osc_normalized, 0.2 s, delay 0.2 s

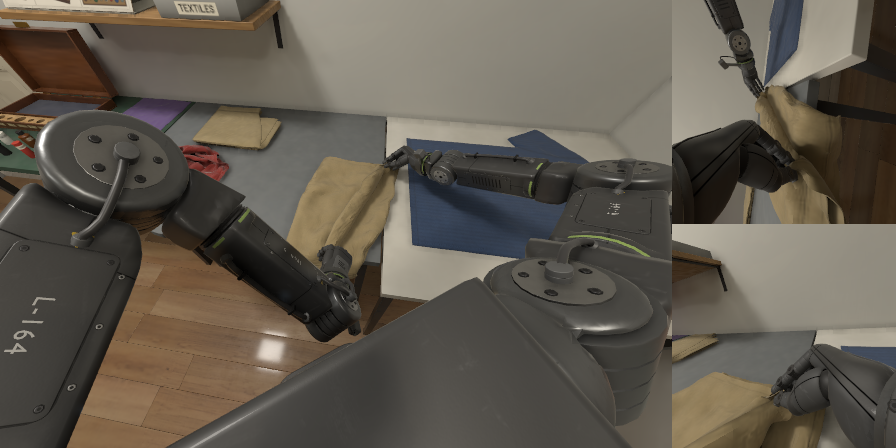R 570 -435 57, 49 62 -61, 83 -56 10, 0, tips 9 33 104, 18 41 105, 1 44 106, -10 38 102, -23 39 92. L 336 -119 37, 53 21 -82, -50 86 -10, 0, tips 13 -32 105, 19 -44 106, 3 -43 107, -11 -38 102, -23 -40 92. Base. Head -26 54. Camera 118 -34 534, 52 -25 -81, -44 -90 0

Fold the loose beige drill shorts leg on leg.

[-0.021, -0.033, -0.010, 0.000, 0.000, 0.000, 1.00, 0.000, 0.000, 0.000, 0.000, 0.000, 0.000, 0.000, 0.000, 0.000, 0.000, 0.000, 0.000, 0.000, 0.000, 0.000, -0.026, -0.033, -0.015, -0.015, 0.032, -0.020, 1.00, 0.000, 0.000, 0.000, 0.000, 0.000, 0.000, 0.000, 0.000, 0.000, 0.000, 0.000, 0.000, 0.000, 0.000, 0.000, 0.000, 0.000, 0.000, 0.000, 0.000]
